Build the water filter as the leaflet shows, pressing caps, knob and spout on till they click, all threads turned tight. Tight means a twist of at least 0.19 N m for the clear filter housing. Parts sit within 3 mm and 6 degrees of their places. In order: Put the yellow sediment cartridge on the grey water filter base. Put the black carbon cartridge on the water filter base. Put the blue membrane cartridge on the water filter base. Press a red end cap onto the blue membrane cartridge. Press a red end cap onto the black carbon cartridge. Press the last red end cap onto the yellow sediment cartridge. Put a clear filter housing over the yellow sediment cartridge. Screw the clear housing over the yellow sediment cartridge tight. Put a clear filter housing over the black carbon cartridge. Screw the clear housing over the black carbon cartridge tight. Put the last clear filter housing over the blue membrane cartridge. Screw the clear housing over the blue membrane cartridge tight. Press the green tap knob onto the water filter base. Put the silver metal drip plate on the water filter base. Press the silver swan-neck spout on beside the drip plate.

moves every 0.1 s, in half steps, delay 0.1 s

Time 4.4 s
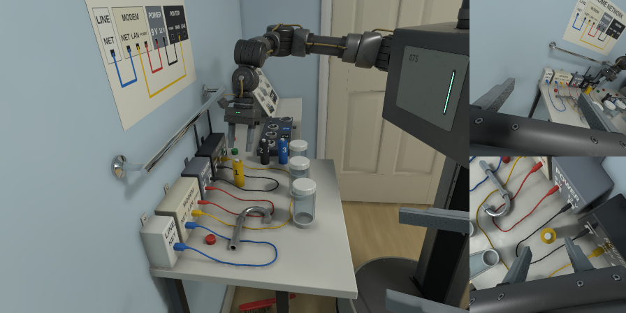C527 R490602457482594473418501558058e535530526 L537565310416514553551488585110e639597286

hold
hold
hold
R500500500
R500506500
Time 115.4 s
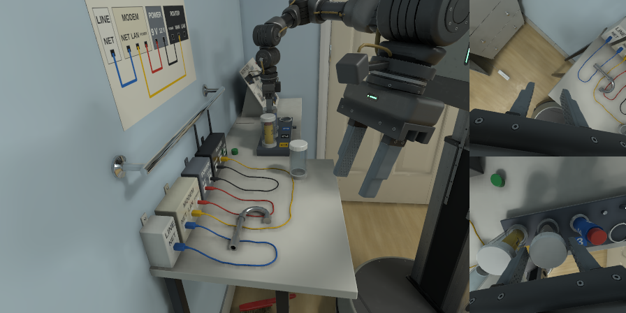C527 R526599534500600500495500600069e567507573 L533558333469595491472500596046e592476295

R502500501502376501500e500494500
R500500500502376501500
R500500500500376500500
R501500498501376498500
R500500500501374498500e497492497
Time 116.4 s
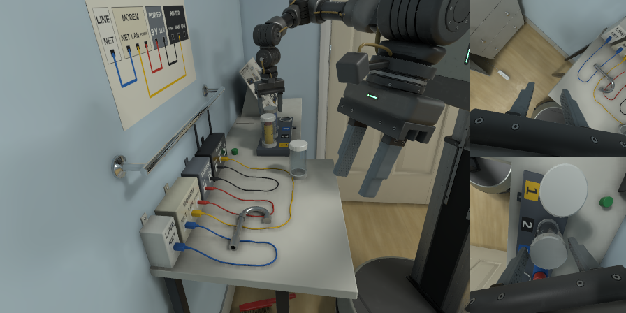C527 R527599534500600500404500473069e567507573 L533558333469595491472500596046e592476295

hold
R500500500
hold
R502500501500518500500
R502500501500548500500
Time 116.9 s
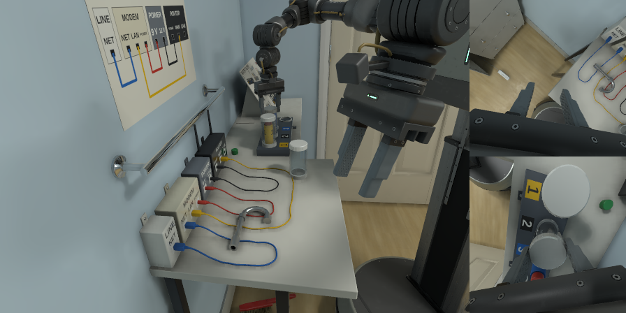C527 R526599534499600500403500476057e567507573 L533558333469595491472500596046e592476295

R502500501500582500500
R502500501500606500500
R502500501500620500500e497500497
R502500501500624500500
R502500501500626500500
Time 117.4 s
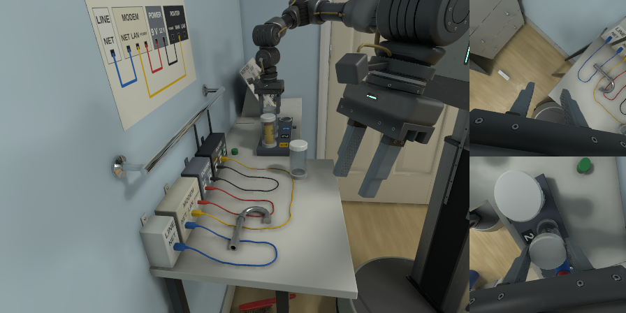C527 R526599534500600501419500558057e567508573 L533558333469595491472500596046e592476295

R502500499500626500500
R502500499499626502500e503502503
R502500499499626502500
R502500499499626502500
R504500499500624500500
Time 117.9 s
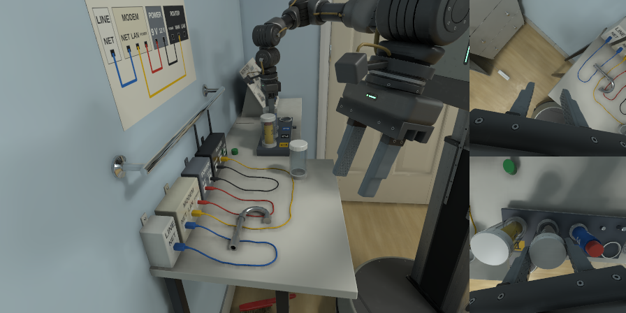C527 R526599534500600501511499599057e567509573 L533558333469595491472500596046e592476295

R502500499498626499500e503500503
R502500499498626499500
R503500497499626502500
R503500497499626502500
R503500497498624501500e505500504
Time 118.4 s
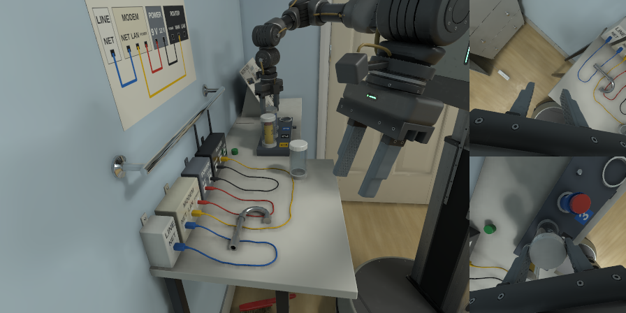C527 R526599534500600501592499539057e567510573 L533558333469595491472500596046e592476295

R503500497498624501500
R501500496498626501500
R501500496499626502500
R501500496499624502500e503502503
R501500496499626502500
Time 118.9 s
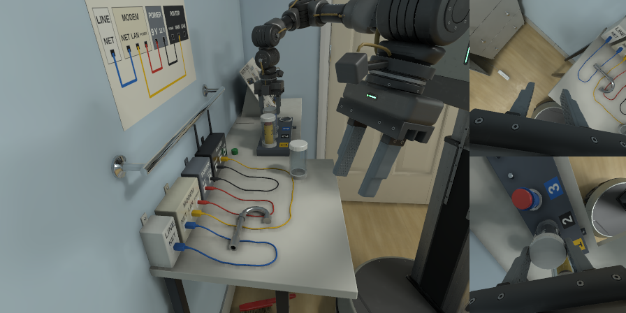C527 R526599534501600500579500439057e567511573 L533558333469595491472500596046e592476295

R501500498499626502500
R501500498501626502500e505502506
R501500498501618502500
R501500498501606502500
R501498498499576502500
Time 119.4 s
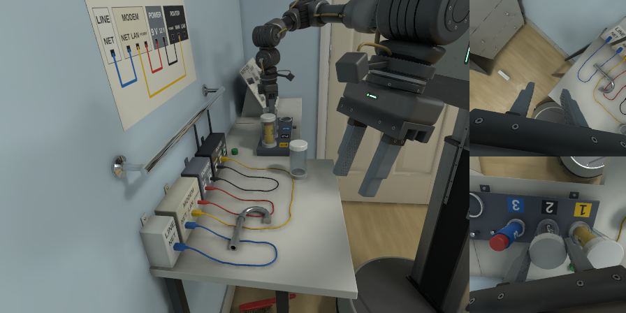C527 R527600534500600500493500400058e568511573 L533558333469595491472500596046e592476295

R499498498499544502500
hold
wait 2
R501500498500502500513
hold
hold
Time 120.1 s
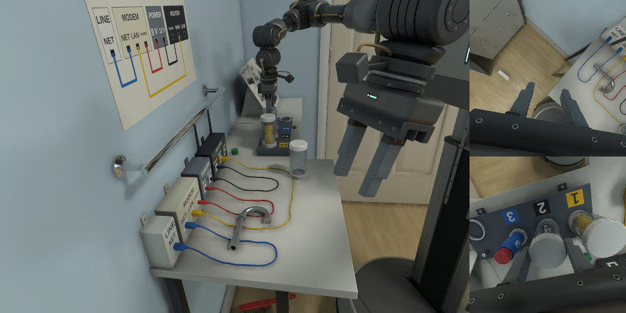C527 R527599534499600500476500403057e568512573 L533558333469595491472500596046e592476295

hold
hold
hold
hold
hold
R500472500500494500500
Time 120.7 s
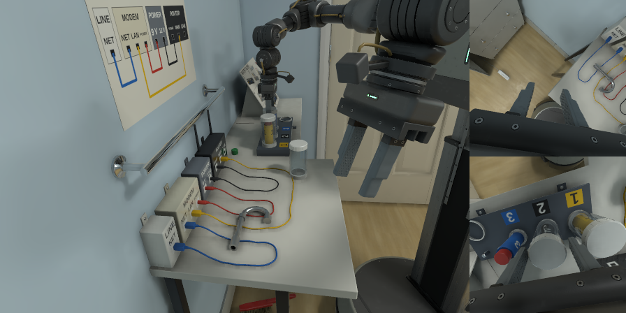C527 R527600534499600500475500403070e568512573 L533558333469595491472500596046e592476295

R500442500500482500500e506472500
R500416494500450500500e508452500
R503410484500418500500e502440492
R507422462501396498500e488444484
R511444443502392499503e478442477
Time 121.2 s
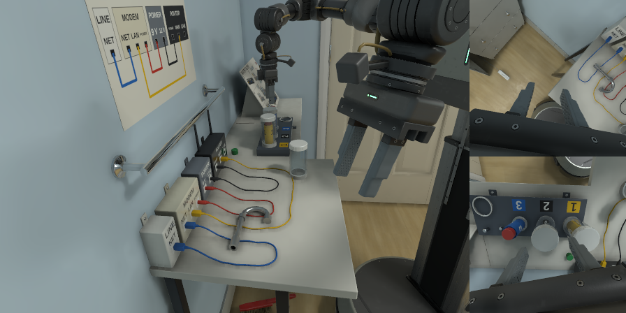C527 R527582531499600500523500403070e569501573 L534558333469595491472500596046e592476295

R515472429502392499500e464452466
R514490425500392500500e461462463
R515504423498394499500
R514512425498394499500
R513516429500394500500
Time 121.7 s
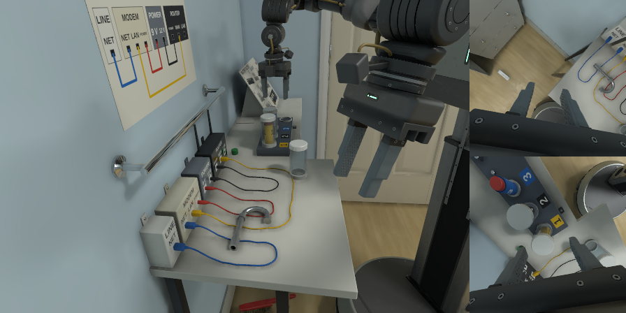C527 R531579513499600500591500459073e559493564 L533558333469595491472500596046e592476295

R513520429500392500500e449486449
R513520429500392500503
R515518431500394500500
R515518429500394500500
R513518429500394500500e449496434
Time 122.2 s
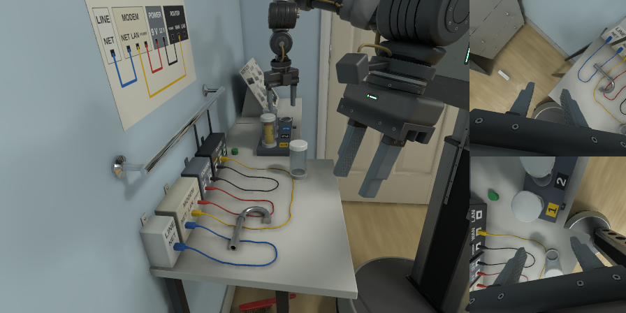C527 R534584496500600500588500547076e546491550 L533558333469595491472500596046e592476295

R514520427500392500500e449496428
R514520425500392500500e450502424
R516522421500392500500e450506418
R514524421500394500503e452508417
R516528419500394500500e455516409
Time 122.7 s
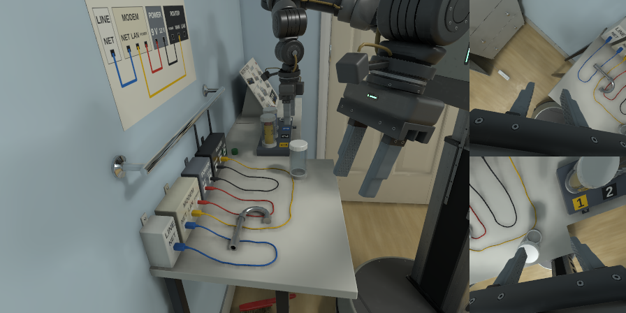C527 R538589477500600500516500599076e534491530 L533558333469595491472500596046e592476295

R517534417500396500500e457522408
R513538435500420500500
R506540458500450500500
R503528482498476499500
hold
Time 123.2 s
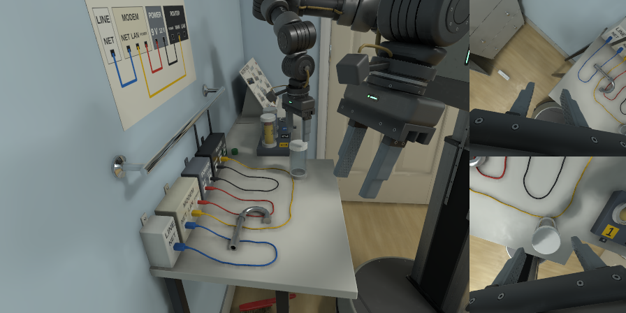C527 R541598463500600501458499591079e527498514 L533558333469595491472500596046e593476295

hold
hold
hold
R502518499
R502538499
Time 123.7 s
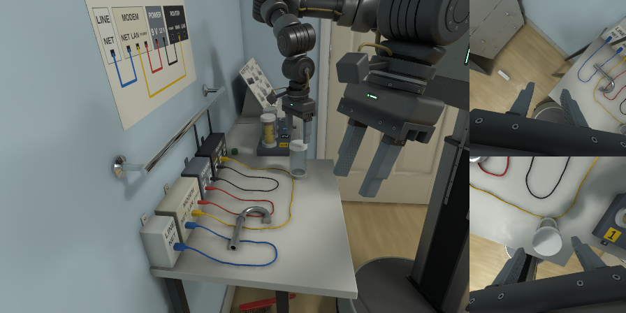C527 R541599463500600500458500591079e526499514 L533558333469595491472500596046e592476295

R504548501
R502542501
R502526501
hold
hold
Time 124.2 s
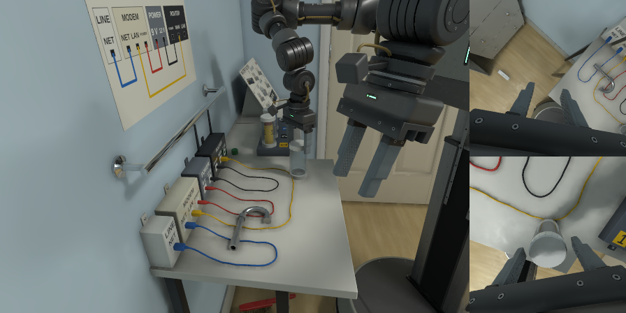C527 R541607463500600500458500591079e525507513 L533558333469595491472500596046e593476295

R500498500500500500473
hold
hold
hold
hold
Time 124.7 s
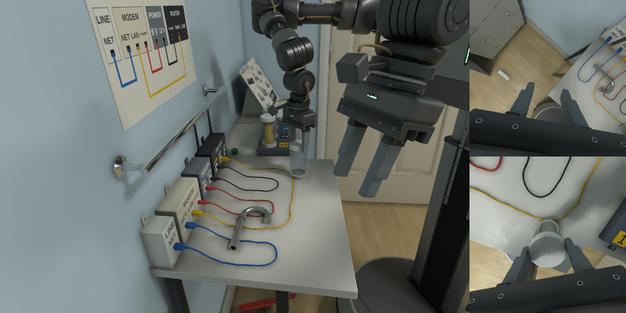C527 R541607463500600500458500591057e525506513 L533558333469595491472500596046e592476295

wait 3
R500484500
R500468500
R500448500
R502440501e511444503
R502446501
R502460501
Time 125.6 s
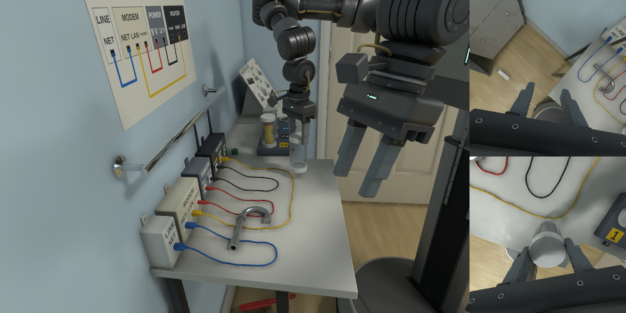C527 R541597463500600500458500591057e527496514 L533558333469595491472500596046e592476295

R500480500
hold
hold
hold
hold
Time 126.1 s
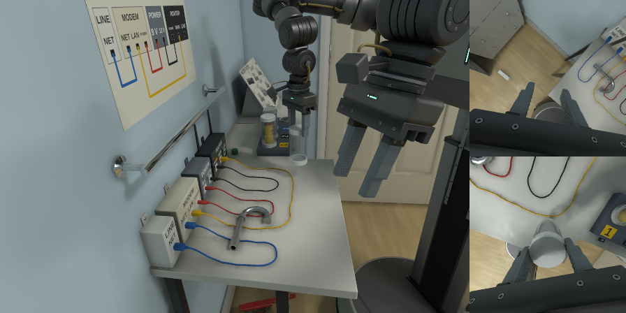C527 R541593463500600500458500591057e528494515 L533558333469595491472500596046e592476295

B500500497
B500500488
B500500473
L499500504 B500500458
R500500506 B500500446
L498498508 B500500437
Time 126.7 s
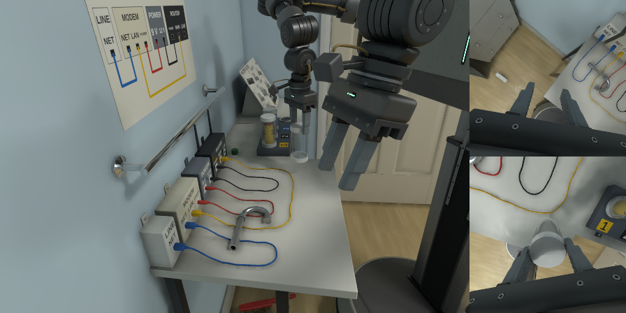C527 R544593472500600500466500594057e537494527 L525558343468595494480499598046e578476301

B500500428
R502498501 B500500423
B500500421
B500500422
B500500425
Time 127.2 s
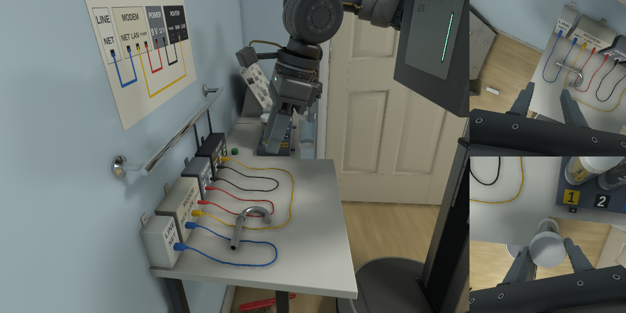C527 R559593498500600500492500600057e567494553 L506558378468595502506500600046e545476325

B500500431
B500500440
B500500450
B500500463
L499500496 B500500476
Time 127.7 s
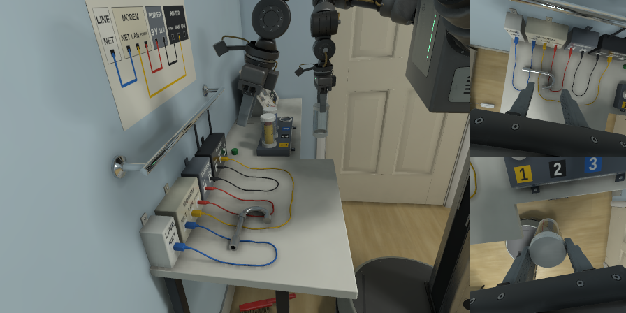C527 R575593516500600500514500599057e593494567 L498558411469595509528500596046e526476348

R499500498
R497498495 L500500494
R497498495
hold
hold
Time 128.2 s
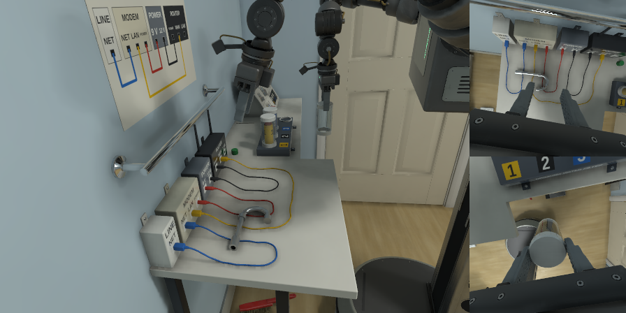C527 R577593517500600500516500599057e595494567 L497558414469595510531500595046e525476349

hold
R491482510500486500500
R478462518500470500500
R455448537500450500500
R440448553500438500500
